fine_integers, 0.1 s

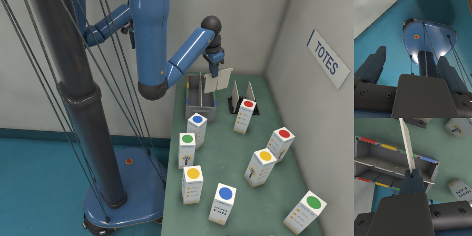R 398 -205 228, 20 -7 -98, -30 -95 0, 2. L 295 215 199, 0 0 -100, 0 -100 0, 94. Base. Camera -313 -738 806, 49 52 -70, 75 -66 3
39772,-20549,22757,30531,-4706,3319,202,29485,21507,19935,31399,-36,-16,9400,0,0,0

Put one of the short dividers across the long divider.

37245,-18428,22671,29524,-8250,3057,43,29468,21495,19944,31398,-36,-11,9400,-7,0,0
